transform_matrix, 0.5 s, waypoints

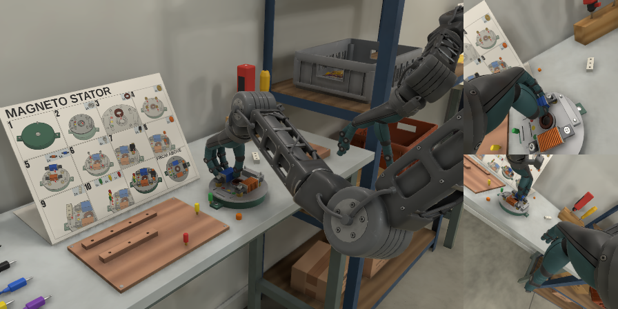R 384 -29 109, 0 0 -100, 100 1 0, 96, tips 15 -12 123, 21 106 124, 4 106 125, -13 107 122. L 645 137 51, -1 -15 -99, -100 5 0, 19, tips 15 -29 124, 21 -63 125, 3 -64 125, -13 -63 121. Base. Camera 19 872 529, 59 -70 -41, -76 -65 1
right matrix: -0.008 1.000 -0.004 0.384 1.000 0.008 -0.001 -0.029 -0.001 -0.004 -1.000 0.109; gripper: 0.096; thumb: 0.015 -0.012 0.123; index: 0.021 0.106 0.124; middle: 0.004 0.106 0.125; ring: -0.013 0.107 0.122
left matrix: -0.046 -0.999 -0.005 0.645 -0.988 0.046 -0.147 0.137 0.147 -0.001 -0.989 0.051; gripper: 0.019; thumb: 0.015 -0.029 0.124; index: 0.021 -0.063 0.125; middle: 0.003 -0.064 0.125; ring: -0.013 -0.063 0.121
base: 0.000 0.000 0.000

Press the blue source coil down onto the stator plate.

right matrix: -0.008 1.000 -0.004 0.384 1.000 0.008 0.000 -0.029 0.000 -0.004 -1.000 0.109
left matrix: -0.048 -0.999 -0.005 0.645 -0.995 0.049 -0.088 0.136 0.088 0.001 -0.996 0.050; gripper: 0.004; thumb: 0.017 -0.048 0.118; index: 0.021 -0.053 0.122; middle: 0.004 -0.059 0.123; ring: -0.012 -0.060 0.121
